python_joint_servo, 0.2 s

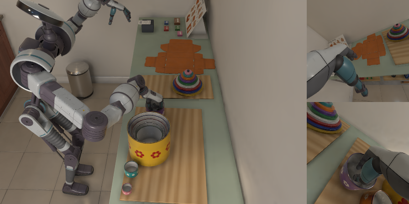R joints 97 40 -92 113 42 -77 81, 691 -56 62, -5 1 -100, 100 -2 -5, 10, tips 21 37 153, 24 79 155, 8 55 93. L joints 1 65 64 135 71 -109 37, 403 555 370, 0 0 -100, -92 -38 0, 119, tips 21 14 152, 30 -130 154, 6 -130 154. Torso joints 491. Base. Camera 796 -1473 1373, -6 75 -66, 100 6 -2
right.servo_j([1.696, 0.693, -1.600, 1.975, 0.727, -1.344, 1.416])
right.gripper.move(0.010)
right.move_thumb(0.021, 0.037, 0.153)
right.move_index(0.024, 0.079, 0.155)
right.move_middle(0.008, 0.055, 0.093)
left.servo_j([0.018, 1.139, 1.117, 2.349, 1.241, -1.898, 0.642])
left.gripper.move(0.119)
left.move_thumb(0.021, 0.014, 0.152)
left.move_index(0.030, -0.130, 0.154)
left.move_middle(0.006, -0.130, 0.154)
torso.move(0.491)
base.move(0.000, 0.000, 0.000)

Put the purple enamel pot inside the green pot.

right.servo_j([1.695, 0.693, -1.600, 1.976, 0.726, -1.345, 1.417])
right.gripper.move(0.014)
right.move_thumb(0.021, 0.032, 0.153)
right.move_index(0.023, 0.083, 0.155)
right.move_middle(0.009, 0.054, 0.093)
